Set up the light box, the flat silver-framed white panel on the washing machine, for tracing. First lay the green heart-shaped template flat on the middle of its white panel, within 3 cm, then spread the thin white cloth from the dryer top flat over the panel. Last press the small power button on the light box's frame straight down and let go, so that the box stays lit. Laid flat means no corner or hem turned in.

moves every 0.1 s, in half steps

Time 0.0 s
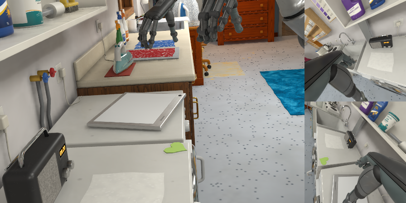C519 R505559607500600500424500435114t518487647i525624648m505625649r485625645l467623622e554483703 L539535481500600500576500565114t518513647i525376648m505376649r485375645l467377622e613546504

R506496502 L504498500
Rm500498500
Ri497500500m500477498r500488501l500497501
Ri495500500m500448482r500451492l502474508
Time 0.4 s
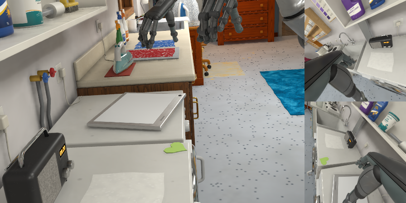C519 R506559607500600500424500435112t518487647i524624648m505611648r485618645l467621624e554483703 L539535481500600500576500565114t518513647i525376648m505376649r485375645l467377622e613546504

Ri494500499m502435454r502430465l507437495
Rm503452449r503439437l509427462
Rm502479462r503471444l505453445
Ri499504499m501495485l502486454
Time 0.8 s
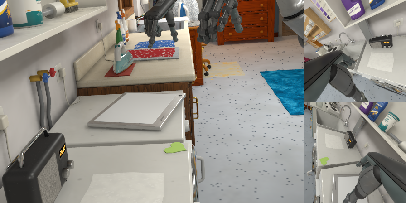C519 R506559607500600500424500435081t518487647i519619649m507553597r488548588l475545592e554483703 L539535481500600500576500565114t518513647i525376648m505376649r485375645l467377622e613546504

Rm500498492l500500483
Ri499500500m500500494r500500497l501500493
R504502500500502500500t500503501i500494501l501500497
R505510489500504500500t500507501i500490501m500500498
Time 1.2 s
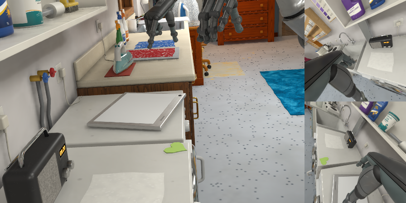C519 R506559607500600500424500435081t518487647i518620649m507552588r488548579l475546572e554484703 L539535481500600500576500565114t518513647i525376648m505376649r485375645l467377622e613546504

R506520481t500510501i500490500
R507526473500506500500t500511500i500490499
R507532466500506500500t500511500i500490500
R507536457499508502500t500511500i500495500
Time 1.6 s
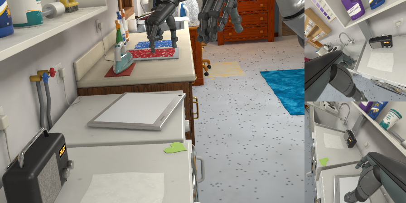C519 R506564602501600499421500438058t518502648i518605649m507552588r488548579l475546571e551509702 L539535481500600500576500565114t518513647i525376648m505376649r485375645l467377622e613546504

R507540451501510503500t500506500i500495500
R508544449502510501500t500504500i500496500
R507548447502512501500t500504500 L504498500
R506554442500512500500t500503500i500496500
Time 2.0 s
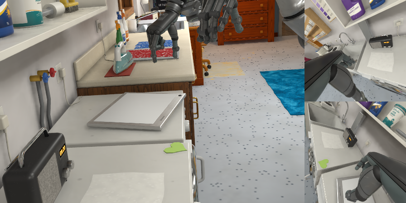C519 R506572594500600500418500443049t518509648i518601649m507552588r488548579l475546571e549539691 L539535481500600500576500565114t518513647i525376648m505376649r485375645l467377622e613546504

R506558438500514500500t500499500i500499500
R506562431500514500500t500501500
R508566428502516501500i500501500
R509570424502516501500i500501500
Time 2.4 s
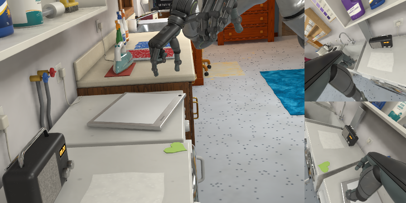C519 R507583583501600499413500450048t518510648i518600649m507552588r488548579l475546571e552565672 L539535481500600500576500565114t518513647i525376648m505376649r485375645l467377622e613546504

R509574419502518501500
R508576417501518503500
R508582411501520503500
R508590406501520503500
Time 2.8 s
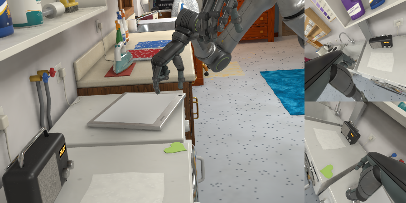C519 R507596569501600499409500460048t518510648i518600649m507552588r488548579l475546571e563586647 L539535481500600500576500565114t518513647i525376648m505376649r485375645l467377622e613546504

R508594400501522503500
R509598398501522503500
R508596400501522503500
R508594402501522503500
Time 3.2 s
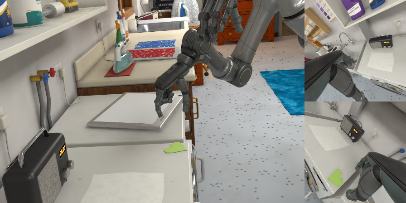C519 R508610554501600500405501470048t518510648i518600649m507552588r488548579l475546571e578598622 L539535481500600500576500565114t518513647i525376648m505376649r485375645l467377622e613546504

R507582414501518503500
R506566433501514503500
R503542456500510504500
R500522478
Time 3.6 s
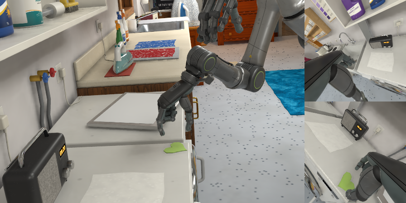C519 R509622541501600500402501479048t518510648i518600649m507552588r488548579l475546571e587600607 L539535481500600500576500565114t518513647i525376648m505376649r485375645l467377622e613546504

hold
hold
hold
hold
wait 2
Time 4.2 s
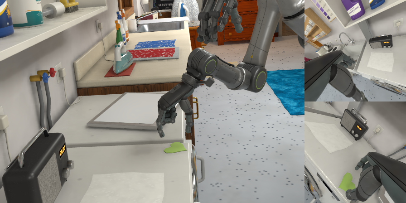C519 R509623540500600500402500480048t518510648i518600649m507552588r488548579l475546571e589601606 L539535481500600500576500565114t518513647i525376648m505376649r485375645l467377622e613546504

R504496500
R504494500
hold
R504496502
hold
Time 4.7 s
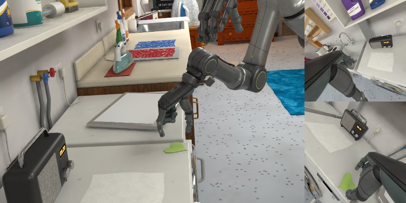C519 R509623540500600500402500480048t518510648i518600649m507552588r488548579l475546571e589601606 L539535481500600500576500565114t518513647i525376648m505376649r485375645l467377622e613546504

hold
R497518497t500499500i500502500
R494538493500502500500t500498500i500503500
R492556493
R494558493
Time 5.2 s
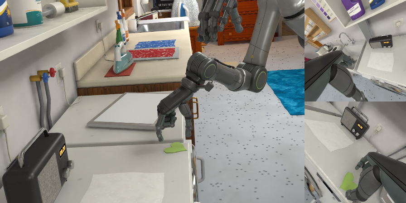C519 R508628540500600500402500480050t518509648i518603649m507552588r488548579l475546571e589601606 L539535481500600500576500565114t518513647i525376648m505376649r485375645l467377622e613546504

R498548495
R501538498
R503530499
R504526502
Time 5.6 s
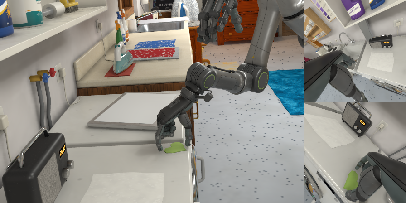C519 R507635539500600500402500480051t518508648i518603649m507552588r488548579l475546571e591601606 L539535481500600500576500565114t518513647i525376648m505376649r485375645l467377622e613546504

hold
R504512502
hold
hold
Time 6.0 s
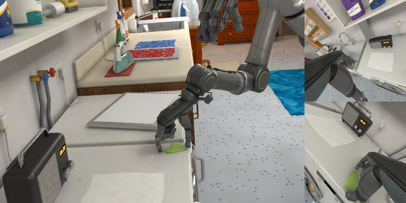C519 R507636539500600500402499480051t518508648i518603649m507552588r488548579l475546571e591601606 L540535481500600500576500565114t518513647i525376648m505376649r485375645l467377622e613546504

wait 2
R504518502t500505497i500495494
R504524502t500508492i500493492
R504524502i500493492
Rt501508494i500495492
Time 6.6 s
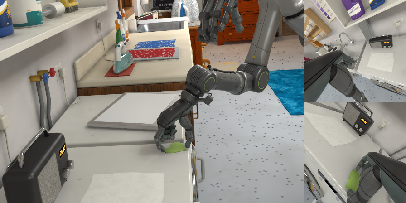C519 R507637539501600500402501480045t517511644i518596642m507552588r488548579l475546571e591601606 L540535481500600500576500565114t518513647i525376648m505376649r485375645l467377622e613546504

R501514503t501505494i501496492
Rt501507490i500499500
Rt501507490i500500503
Rt499503500i500494499
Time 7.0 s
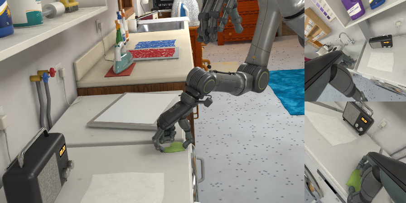C519 R507639539500600500402500480039t519518633i517598638m507552588r488548579l475546571e591602606 L539535481500600500576500565114t518513647i525376648m505376649r485375645l467377622e613546504

Rt498503504i501489497m500500498r500500498l500501498
Rt499505504i502486495m500500496r500500496l501500497
Rt500509501i502488497l501500497
Rm500500496r500500496l501501497
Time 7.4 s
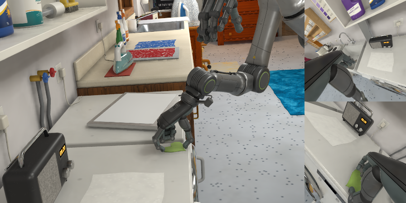C519 R507639539500600500402500480039t518516637i518595636m507552585r488548575l475547568e592602606 L539535481500600500576500565114t518513647i525376648m505376649r485375645l467377622e613546504

R504500502t500510499m500500496r500500497l501501497
R504490502r500500497l501501497
R504478502m501500496r500501497l500500497
R504466502
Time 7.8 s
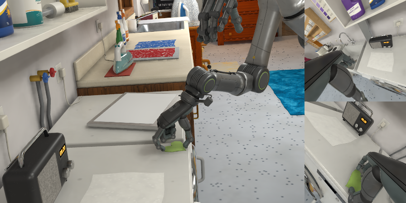C519 R507638539500600500402500480039t518516637i518594636m507552581r488548572l475548565e591602606 L539535481500600500576500565114t518513647i525376648m505376649r485375645l467377622e613546504

R504452502m500500496r500501497l500500497
R504440502
R503436499m500501497r500501497l500501498
R503438499
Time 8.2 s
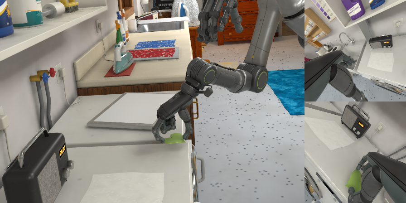C519 R507630539500600500402500480039t518516637i518594636m507552576r488549569l475548562e590601606 L539535481500600500576500565114t518513647i525376648m505376649r485375645l467377622e613546504

R501452498
Rm500501499r499502498l500501499
hold
hold
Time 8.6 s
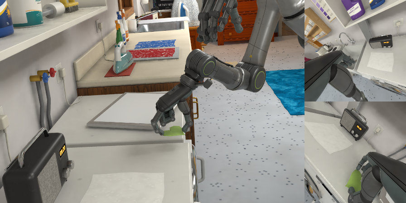C519 R507624539500600500402500480040t518516637i518594636m508553575r488551567l474549561e587600605 L539535481500600500576500565114t518513647i525376648m505376649r485375645l467377622e613546504

hold
R495494522
R488490545500498500500
R474484580500496500500
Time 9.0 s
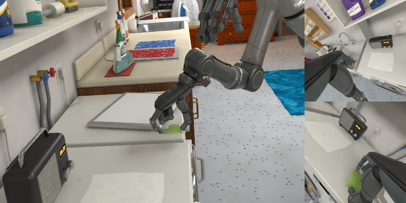C519 R506623543500600500402500480040t518516637i518594636m508554575r488551566l474549561e586600607 L539535480500600500576500565114t518513647i525376648m505376649r485375645l467377622e613546504

R467480603500492500500
R459478622500492500500
R456480629500490500500
R455480631500490500500
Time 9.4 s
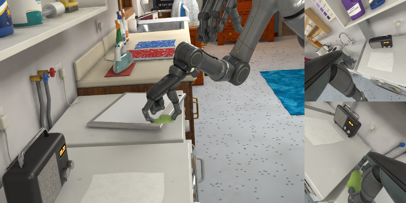C519 R499620563500600500403500475040t518516637i518594636m508554575r488551566l474549561e578598628 L539535481500600500576500565114t518513647i525376648m505376649r485375645l467377622e613546504

R457484632500490500500
R457490632500490500500
R457496632500490500500
R456502633500490500500
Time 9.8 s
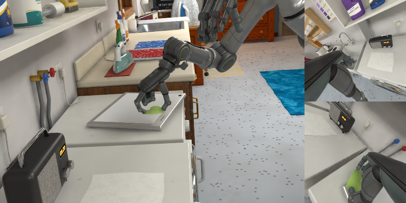C519 R491619584500600500405500469040t518516637i518594636m508554575r488551566l474549561e570589654 L539535481500600500576500565114t518513647i525376648m505376649r485375645l467377622e613546504

R458506634498490499500
R458510634498490499500
R458512634500490500500
R458512634500492500500
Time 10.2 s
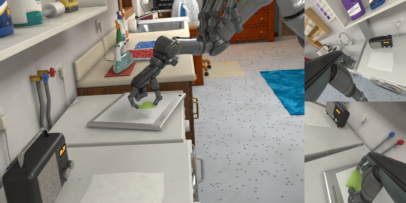C519 R484621606500600500407500464040t518516637i518594636m508554575r488551566l474549561e567575677 L539535481500600500576500565114t518513647i525376648m505376649r485375645l467377622e613546504

R459512632500492500500
R460512630499492502500
R462512625499490502500
R467516607499492502500
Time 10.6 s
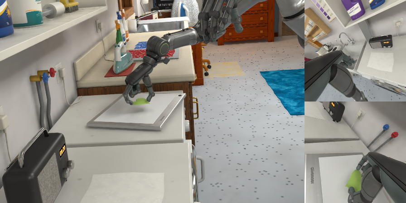C519 R477624628500600500409500459040t518516637i518594636m508554575r488551566l474549561e567562691 L539535481500600500576500565114t518513647i525376648m505376649r485375645l467377622e613546504

R475524589
R483534564
R489540547
R493536527
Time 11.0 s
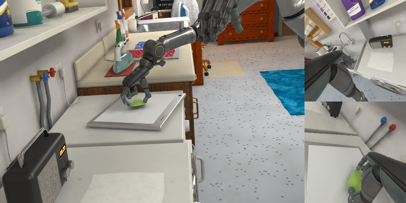C519 R473630639500600500409500457040t518516637i518594636m508554575r488551566l474549561e568559695 L539535481500600500576500565114t518513647i525376648m505376649r485375645l467377622e613546503

R498530514
R500518504
hold
hold
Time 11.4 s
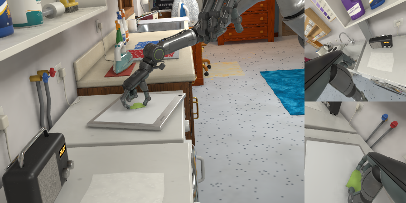C519 R473633640500600500409500458040t518516637i518594636m508554575r488551566l474549561e568561694 L539535481500600500576500565114t518513647i525376648m505376649r485375645l467377622e613546504

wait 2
R504498502t500505500i501495499
R504494502t500501500i500500501
R504492500t500499501i500501501
R503486499t500499502i500501502
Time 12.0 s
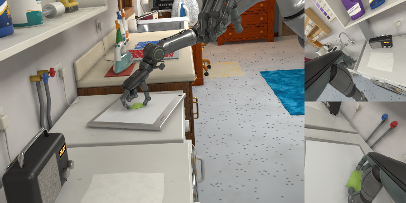C519 R473633640500600500409500458040t518516638i518595637m508554575r488551566l474549561e568560694 L539535481500600500576500565114t518513647i525376648m505376649r485375645l467377622e613546504

R503468497t500498503i500502503m500500501r500500501
R504450495t500496507i500505509m500499506r500499502l500499502
R508432481t500495508i500503510m500498509r500497507l501498506
R511424468t500493506i500507508m500498509r500498505l501498505
